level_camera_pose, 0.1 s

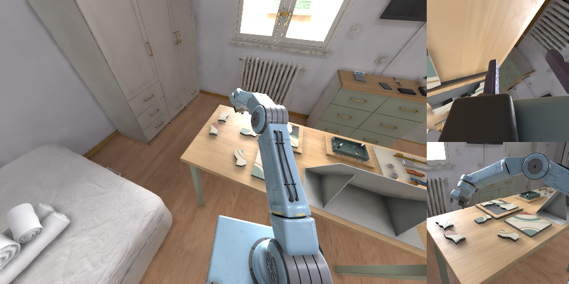R 191 577 773, 29 83 48, -24 -42 87, 68. Base. Camera 660, 0 75 66, 100 0 0
R548644443529583548476458587068 B500500500

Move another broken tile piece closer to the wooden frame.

R538645446532580550448470580068
